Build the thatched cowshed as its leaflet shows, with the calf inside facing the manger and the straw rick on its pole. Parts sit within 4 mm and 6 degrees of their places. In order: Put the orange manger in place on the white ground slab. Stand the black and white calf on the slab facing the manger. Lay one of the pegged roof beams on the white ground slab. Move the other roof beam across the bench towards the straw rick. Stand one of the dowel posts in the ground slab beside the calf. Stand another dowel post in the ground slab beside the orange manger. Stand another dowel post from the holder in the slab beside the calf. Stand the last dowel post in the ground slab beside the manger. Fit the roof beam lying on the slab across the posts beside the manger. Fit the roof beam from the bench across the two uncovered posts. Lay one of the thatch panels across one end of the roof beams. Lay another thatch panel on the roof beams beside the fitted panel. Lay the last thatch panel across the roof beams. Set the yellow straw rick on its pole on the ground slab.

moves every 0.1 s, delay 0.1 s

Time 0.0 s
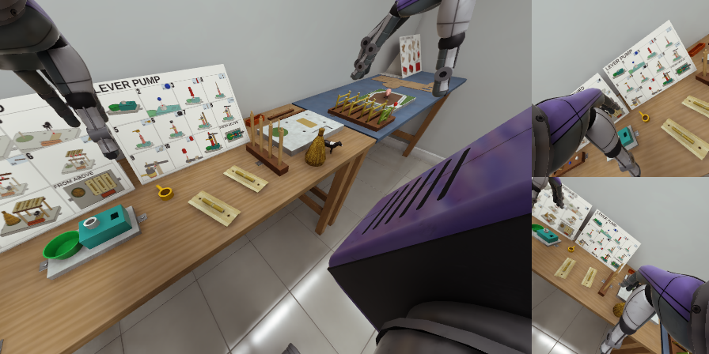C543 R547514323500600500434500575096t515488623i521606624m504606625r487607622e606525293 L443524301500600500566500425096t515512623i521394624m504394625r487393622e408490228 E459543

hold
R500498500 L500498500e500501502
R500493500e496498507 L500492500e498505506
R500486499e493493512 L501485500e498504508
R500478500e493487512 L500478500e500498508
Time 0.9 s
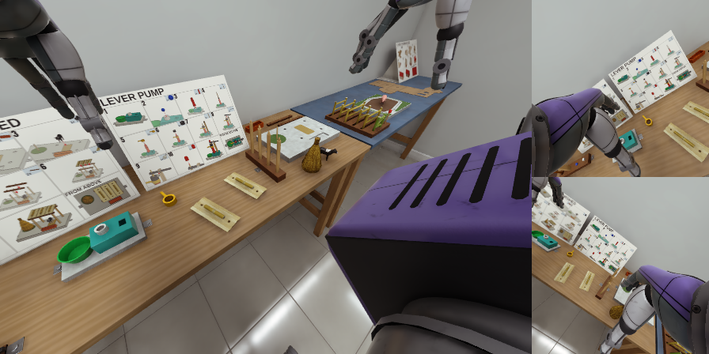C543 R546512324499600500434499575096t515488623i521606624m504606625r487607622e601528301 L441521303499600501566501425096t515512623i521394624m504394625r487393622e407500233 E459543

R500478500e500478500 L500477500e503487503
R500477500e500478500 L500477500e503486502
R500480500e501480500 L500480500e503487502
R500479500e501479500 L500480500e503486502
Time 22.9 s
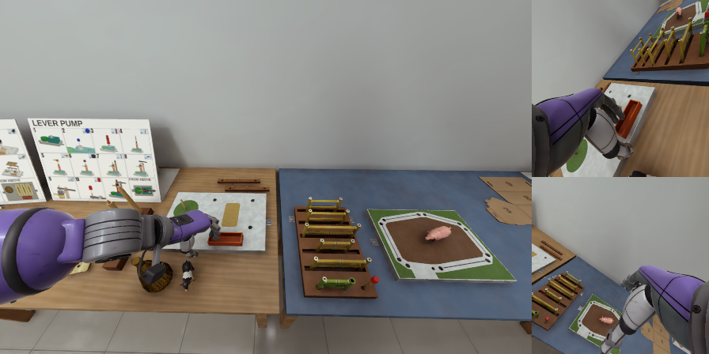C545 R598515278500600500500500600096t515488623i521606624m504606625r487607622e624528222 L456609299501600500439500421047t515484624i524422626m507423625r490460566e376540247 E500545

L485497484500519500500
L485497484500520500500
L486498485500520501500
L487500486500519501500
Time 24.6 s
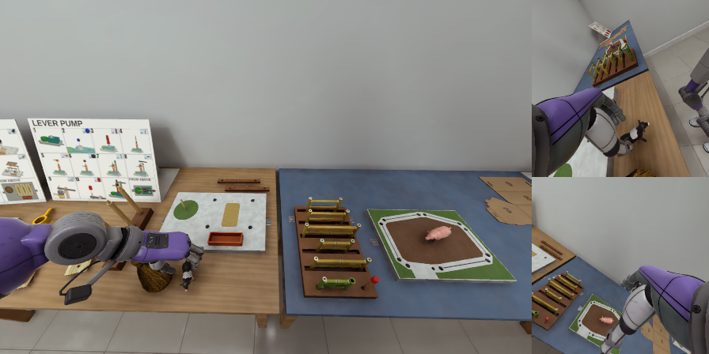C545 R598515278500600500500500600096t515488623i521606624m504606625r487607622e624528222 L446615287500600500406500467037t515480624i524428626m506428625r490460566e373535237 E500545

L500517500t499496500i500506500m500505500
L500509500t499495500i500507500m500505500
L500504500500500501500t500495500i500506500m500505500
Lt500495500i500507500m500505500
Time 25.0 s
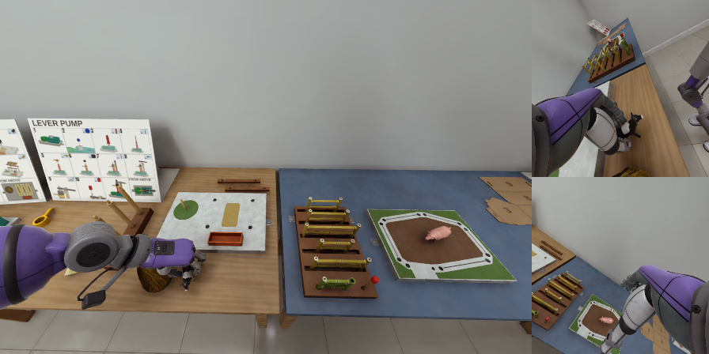C545 R598515278500600500500500600096t515488623i521606624m504606625r487607622e624528222 L446622287500600500406500467027t515476625i524435626m506433625r490460566e374538240 E500545

Lt500495500i500507499m500505500
Lt500500499i500502499m500505500
Lt501495499i499503499m500501500
L499499500t501489497i499505498m500502498r500500498
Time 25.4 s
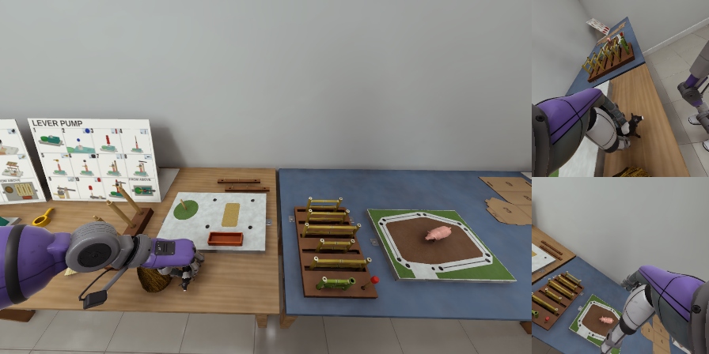C545 R598515278500600500500500600096t515488623i521606624m504606625r487607622e624528222 L446622288499600500406499467019t514474625i524441626m507439626r490460566e374538240 E500545

L499490500500501500500t501486497i499506498m499502498r500500497
L500479501500502500500i499507498m499504498
L502467504500504500500r500500497
L505459509500506500500t502489497m500505498r500500497
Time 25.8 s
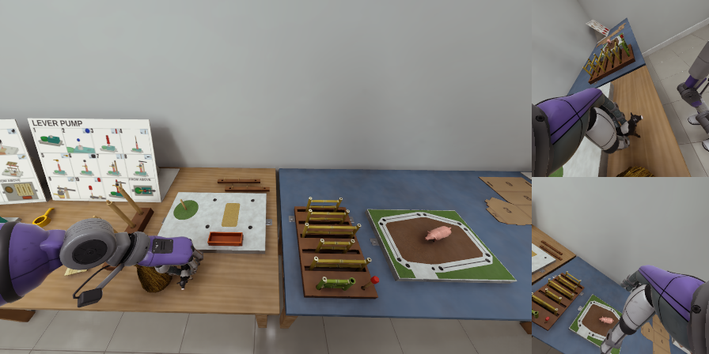C545 R598515278500600500500500600096t515488623i521606624m504606625r487607622e624528222 L446618288499600500405499468017t514472624i524441626m506438625r490460563e374536238 E500545

L510459520500508499500e503492515
L514465532500509499500r500500497
L519479542500509500500
L522492547499508500500r500499497
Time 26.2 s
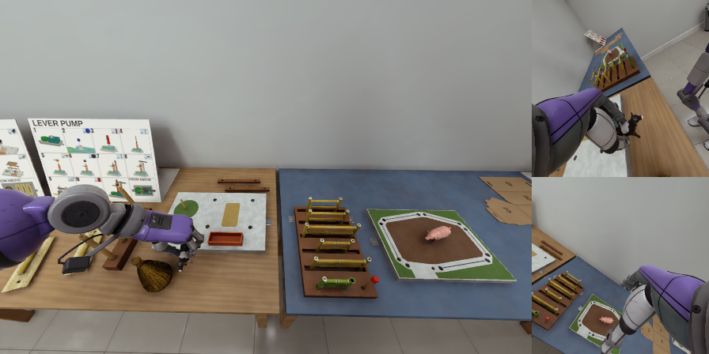C545 R598515278500600500500500600096t515488623i521606624m504606625r487607622e624528222 L449603295500600501402500478017t515472624i524441626m506439625r490460560e375533244 E500545

L523502548500507500500
L522507548500507500500
L522510549501507500500r500499499
L522510547501506500500
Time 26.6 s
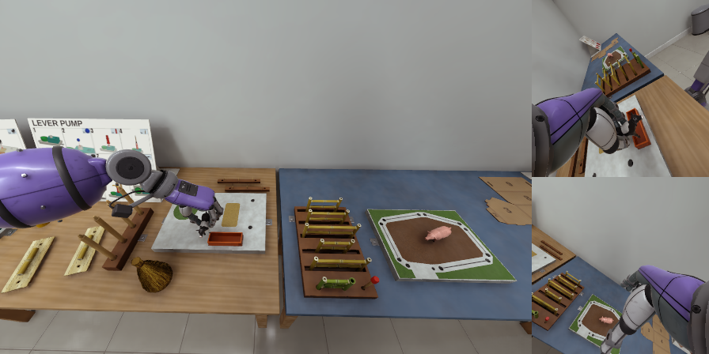C545 R598515278500600500500500600096t515488623i521606624m504606625r487607622e624528222 L458602315500600500401500489017t515472624i524441626m506439625r490459557e384538264 E500545

L521511545501506500500e535509537
L518512539500506500500r499499499
L512514526501504500500
L506516513501503500500
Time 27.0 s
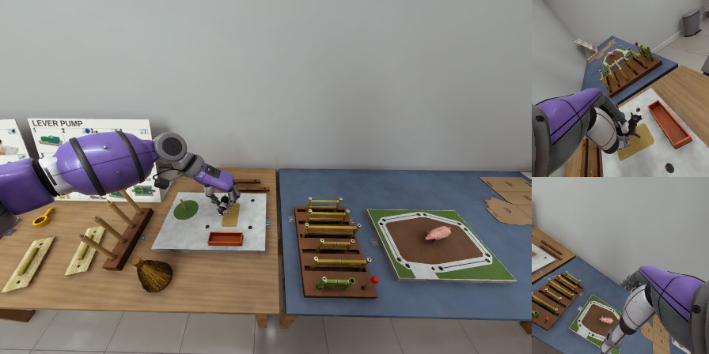C545 R598515278500600500500500600096t515488623i521606624m504606625r487607622e624528222 L466606333500600499400500499017t515472624i524441626m506439625r490458556e398542279 E500545

L501511504
hold
hold
L499500500
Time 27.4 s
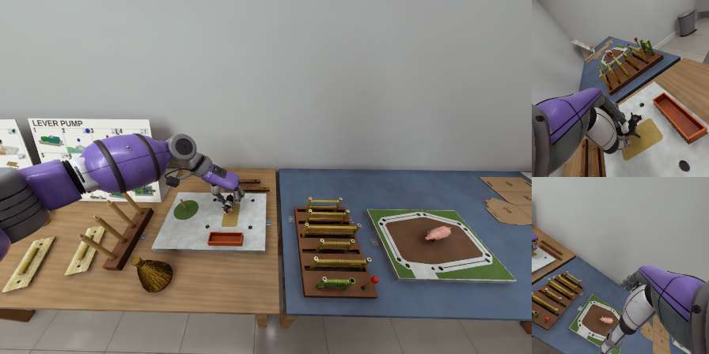C545 R598515278500600500500500600096t515488623i521606624m504606625r487607622e624528222 L468611336501600500400501501017t515472624i524441626m506439625r489457556e402545282 E500545

L499501500
L500504500500499500500
L500507500500497500500
L500509500500497500500
